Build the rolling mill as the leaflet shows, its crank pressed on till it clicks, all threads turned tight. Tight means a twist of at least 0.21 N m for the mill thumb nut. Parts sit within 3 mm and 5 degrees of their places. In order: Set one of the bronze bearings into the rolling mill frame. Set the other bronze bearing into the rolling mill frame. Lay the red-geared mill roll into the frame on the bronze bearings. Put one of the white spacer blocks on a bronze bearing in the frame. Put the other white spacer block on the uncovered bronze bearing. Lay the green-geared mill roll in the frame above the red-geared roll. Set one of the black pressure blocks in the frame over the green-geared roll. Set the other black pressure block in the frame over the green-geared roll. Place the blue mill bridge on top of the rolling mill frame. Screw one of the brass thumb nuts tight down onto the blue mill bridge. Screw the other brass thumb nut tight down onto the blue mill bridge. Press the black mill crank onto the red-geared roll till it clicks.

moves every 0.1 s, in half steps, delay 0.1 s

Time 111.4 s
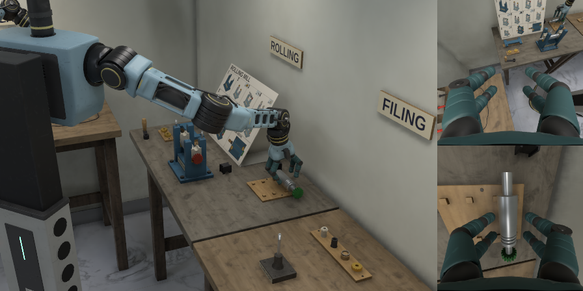C526 R553709623520598507591479534047t519469631i519532631m481531631r481469631e491628569 L348621727576564507509500400047t519532631i519469631m481469631r481531631e262594660

hold
R499508499
hold
hold
hold
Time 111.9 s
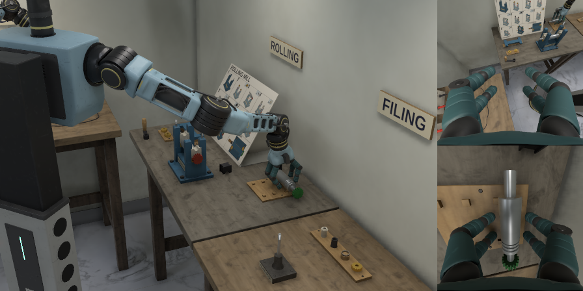C526 R553711623520598507591479535047t519469631i519532631m481531631r481469631e491630570 L348621726576564507509500400047t519532631i519469631m481469631r481531631e262594660

hold
Rt500505500i500495500m500495500r500505500
hold
Rt500505500i500495500m500495500
R499500499t500505500i500495500m500495500r500505500
Rt500505500i500495500m500495500r500505500
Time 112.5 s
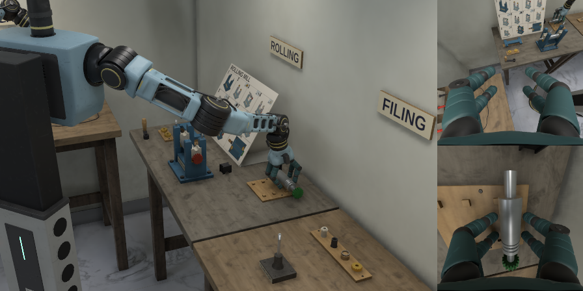C526 R553711623520598507591479535037t519474631i519527631m481527631r481473631e491630570 L348621727576564507509500400047t519532631i519469631m481469631r481531631e262594660

Rt500505500i500495500m500495500r500505500
Rt500505500i500495500m500499500r500505500
Rt500500499i500500499r500505500
Rt500509497i500487496m500486496r500512496
Rt500517493i500473489m500472489r500524490
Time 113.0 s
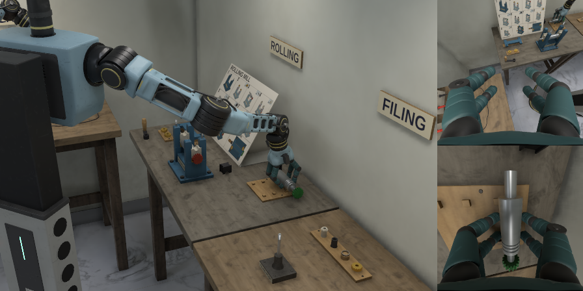C526 R553711623520598507591479535030t519478631i519524631m481524631r481478631e491630570 L348621726576564507509500400047t519532631i519469631m481469631r481531631e262594660

Rt500524490i500464482m500463482r500533483
Ri500465483m500465482
hold
Rm500466483
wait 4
R499494499
hold
hold
R496478499
R494458500
